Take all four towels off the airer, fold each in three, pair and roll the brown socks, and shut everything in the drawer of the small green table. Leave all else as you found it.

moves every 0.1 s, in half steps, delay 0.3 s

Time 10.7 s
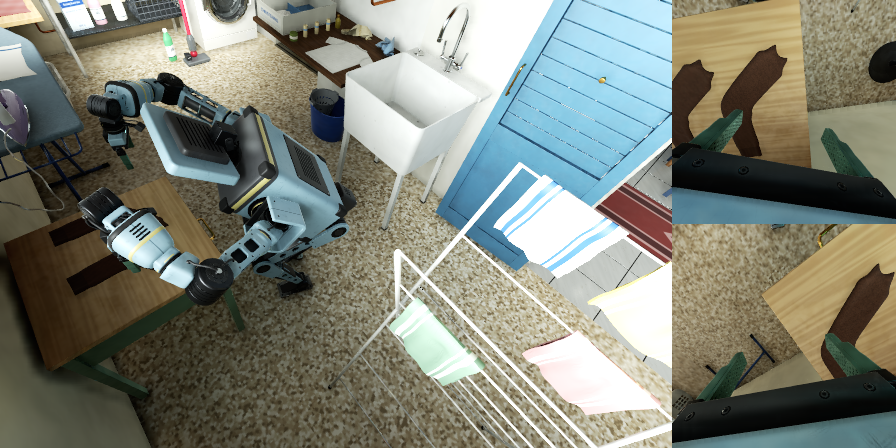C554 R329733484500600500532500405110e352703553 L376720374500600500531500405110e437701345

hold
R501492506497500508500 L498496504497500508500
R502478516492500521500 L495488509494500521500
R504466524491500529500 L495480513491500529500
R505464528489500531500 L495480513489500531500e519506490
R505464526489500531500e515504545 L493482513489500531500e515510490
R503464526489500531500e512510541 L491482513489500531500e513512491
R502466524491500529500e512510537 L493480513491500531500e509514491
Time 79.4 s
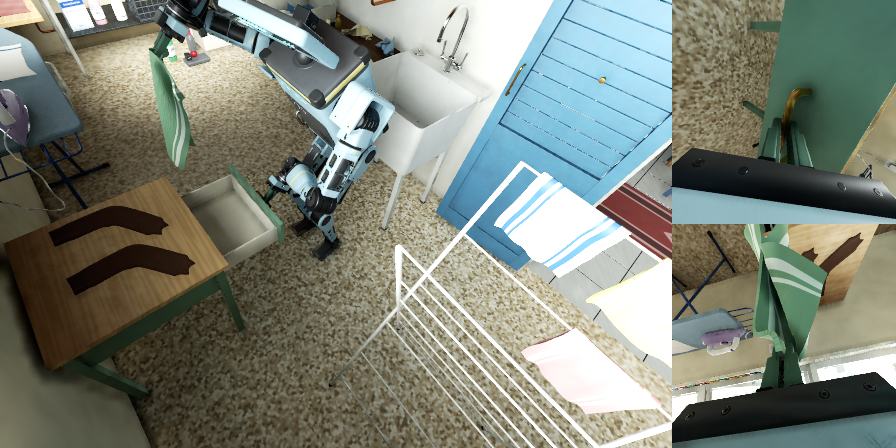C554 R373643505445571455563500422003e380646590 L445800494440564452451423459010e509743453

L515500505
L514500503
L515500505
L519500508
L502500500500500500500
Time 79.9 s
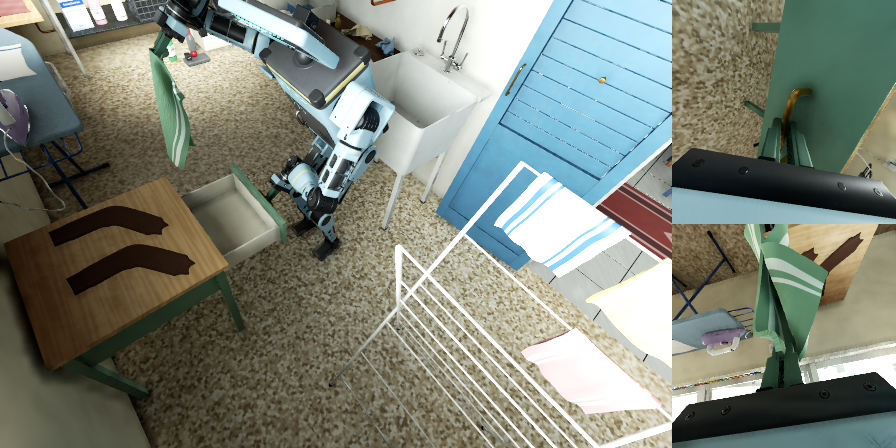C554 R373643505445571455563500422003e380646590 L448800496440564452451423459010e510744454

L504500498500500498500
hold
hold
hold
hold
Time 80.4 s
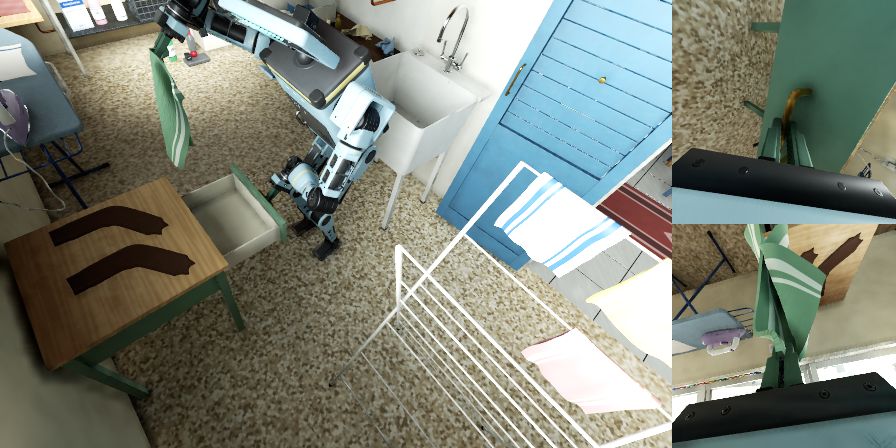C554 R373643505445571455563500422003e380646590 L448800496440564452451423459010e511744455

hold
hold
hold
hold
hold
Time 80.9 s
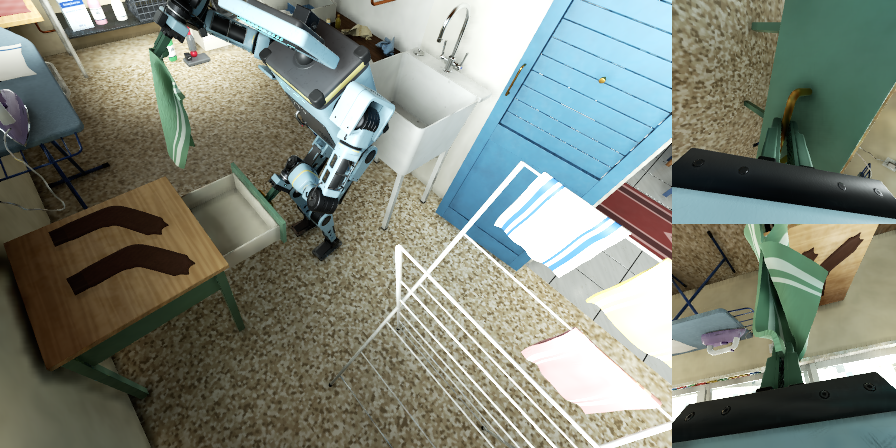C554 R373643505445571455563500422003e380646590 L448800496440564452451423459010e511744455

hold
hold
hold
hold
hold
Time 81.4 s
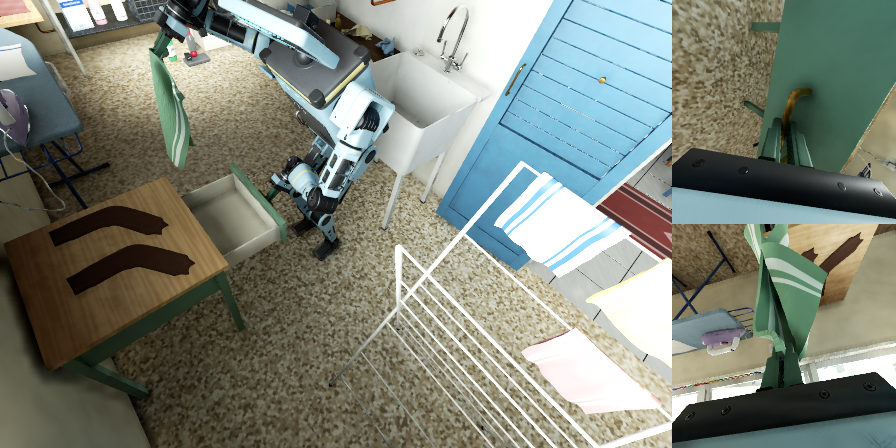C554 R373643505445571455563500422003e380646590 L448800496440564452451423459010e511744455

L500500500500500500500
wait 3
L500500500500500500510
L500500500500500500508
L500500500500500500516
hold
hold
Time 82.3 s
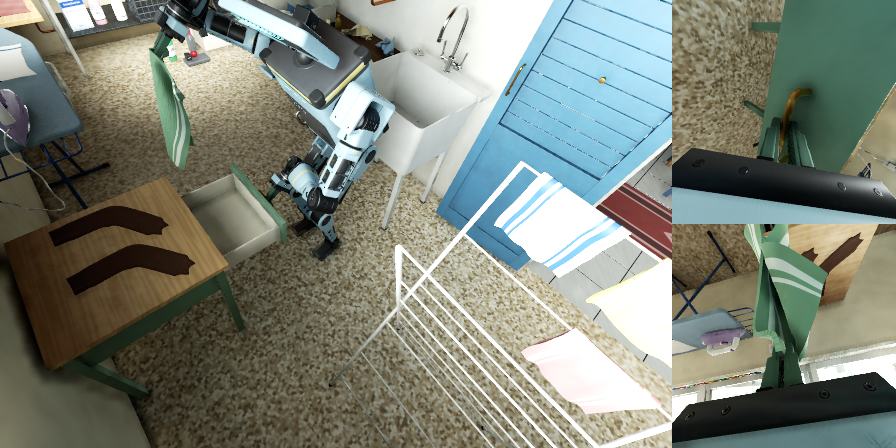C554 R373643505445571455563500422003e380646590 L448800496440564452451423459019e511744455

hold
L502496500
L513482505498500498500
L523468508498500496505
L527462511
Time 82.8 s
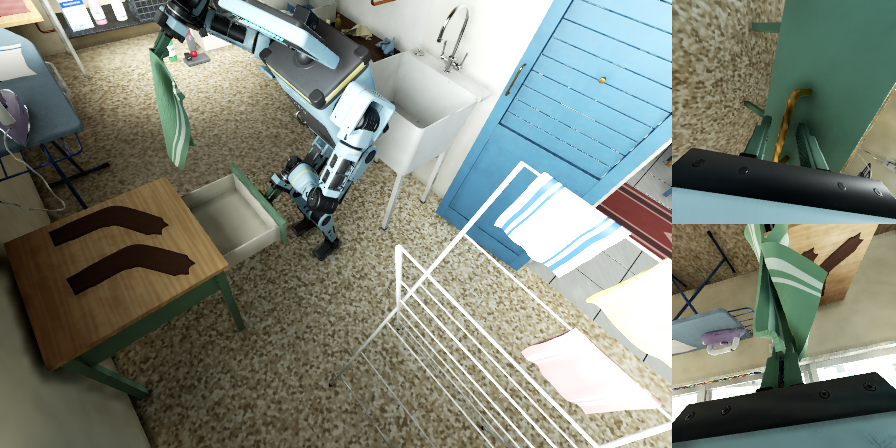C554 R373643505445571455563500422003e380646590 L448800496440564452451423459035e511744455

L525458507
L517450486
L510442459e503476451
L506438445e504466441
L504436445500500500503
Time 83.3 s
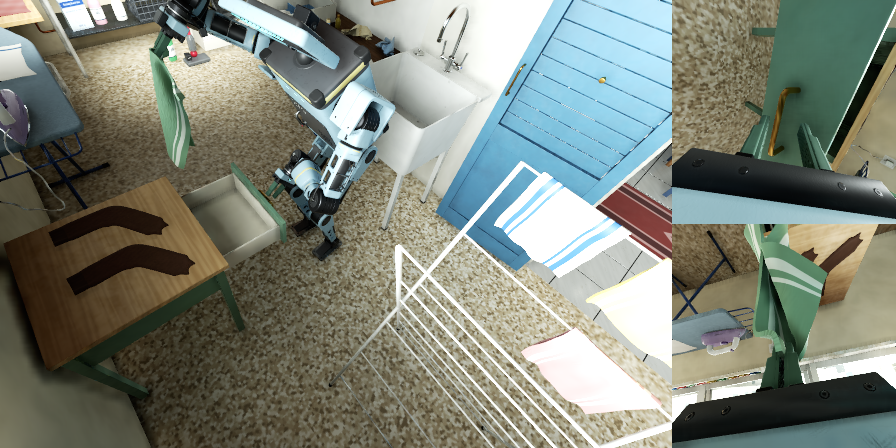C554 R373643505445571455563500422003e380646590 L453792498441565452450424459040e512744453

L505436447
L506438445
L506438445
L504436445e513458448
L504436445e515454450
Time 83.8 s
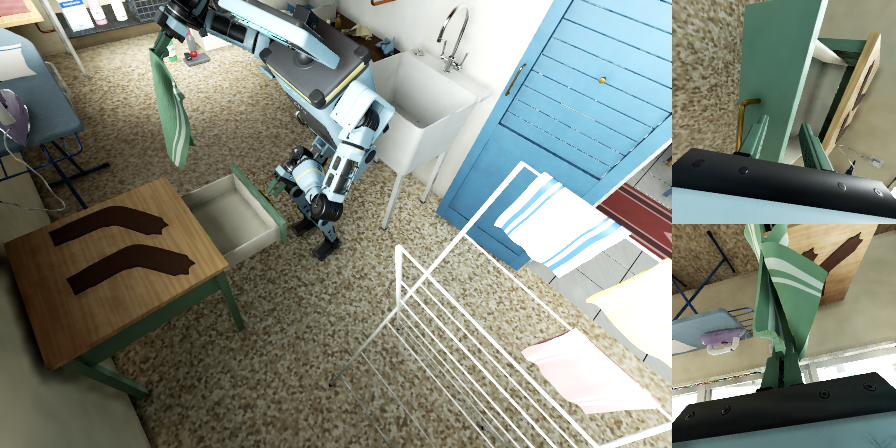C554 R373643505445571455563500422003e380646590 L455775485441565452450424459043e515736439

L501438448500500500503e517454454
L484436463508504499500e508456461
L466436481516506496500e495458468
L457434490518508496500e487458475
L455434495520510496500e485456475
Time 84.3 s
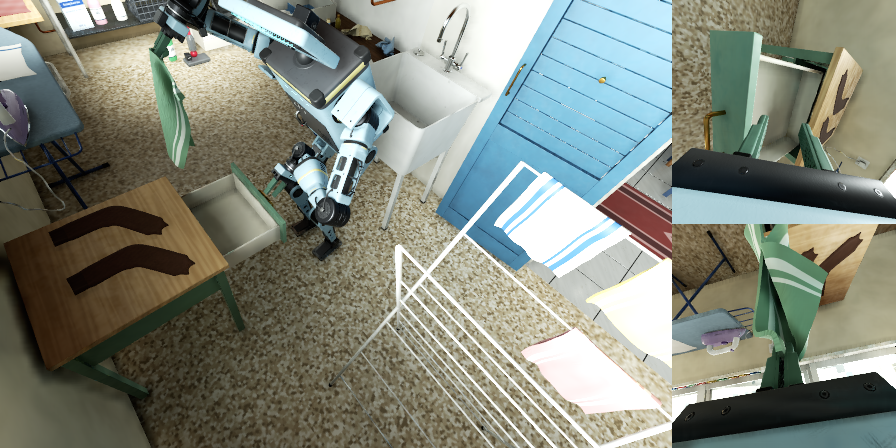C554 R373643505445570455563500422003e380646590 L457758471441565452450424459046e520724426

L455436493520510496500
L457434492520510496500
L457432492520510496500
L457434492520510496503
L455434493520510496500
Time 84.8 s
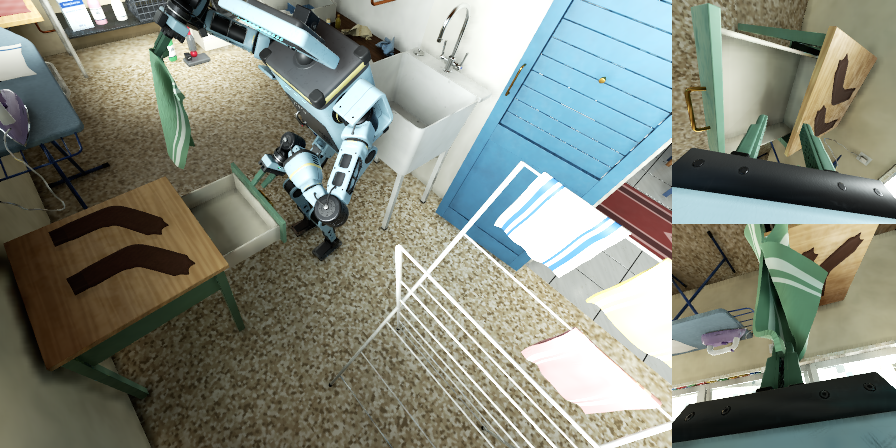C554 R373643505445571455563500422003e380647590 L446741467440574468443433452046e517713418

L455434493520510496500
L457432492520510496500
L457432492518510496500
L457432492520510496500
L457434496520510496500e477460496
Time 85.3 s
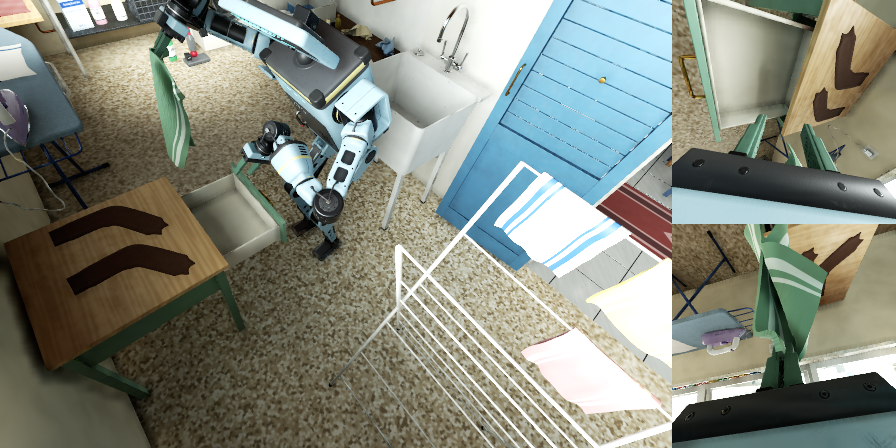C554 R373643505445571455563500422003e380646590 L434722465441580488436445447049e513702414

L459434508522508498500e468466503
L458434520524504499500
L457436529524504499500
L457434529524504498500
L457434529526504497500
